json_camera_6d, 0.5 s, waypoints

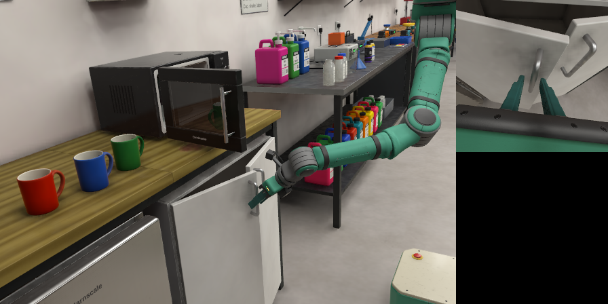R 99 172 1392, -45 52 72, 70 -29 65, 36. Camera 1380, -8 -94 -33
{"arm": {"position": [0.099, 0.172, 1.392], "rotation": [-0.551, -0.800, 0.237, 0.702, -0.291, 0.650], "gripper": 0.036}}

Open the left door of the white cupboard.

{"arm": {"position": [0.096, 0.174, 1.395], "rotation": [-0.550, -0.800, 0.238, 0.701, -0.288, 0.652], "gripper": 0.036}}
